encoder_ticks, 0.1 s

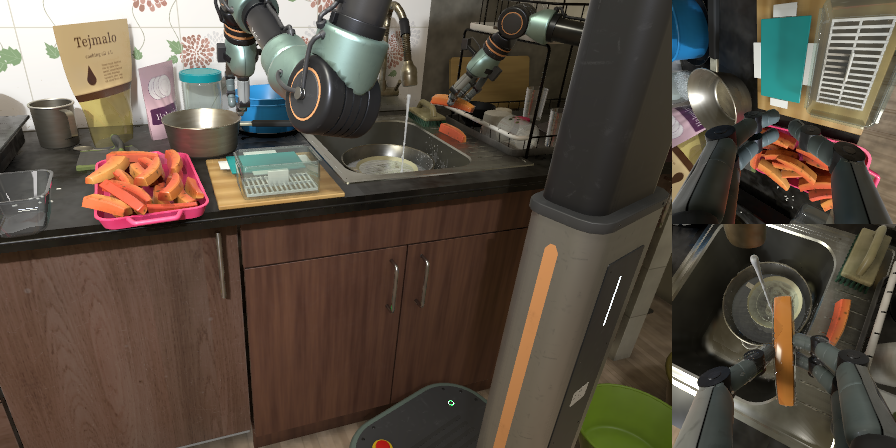R joints -22 33 123 26 -65 100, 432 -314 957, 53 8 -84, 15 -99 0, 15, tips 0 -17 145, 12 16 146, -12 15 146. L joints 2 14 115 20 -92 -9, 503 260 998, 41 -12 -91, -87 25 -42, 9, tips 0 13 145, 12 -13 147, -12 -13 147. Torso joints 853. Base. Camera -396 690 1238, 71 -54 -46, -59 -80 3
1802,2429,3452,2340,1314,3189,15,0,-17,145,12,16,146,-12,15,146,2075,2205,3361,2271,999,1951,9,0,13,145,12,-13,147,-12,-13,147,853,0,0,2048

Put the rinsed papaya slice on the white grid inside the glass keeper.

1799,2427,3458,2335,1312,3191,1,0,-11,142,12,12,145,-12,10,145,2072,2212,3365,2277,1001,1955,9,0,13,145,12,-12,147,-12,-12,147,853,-6,5,2070
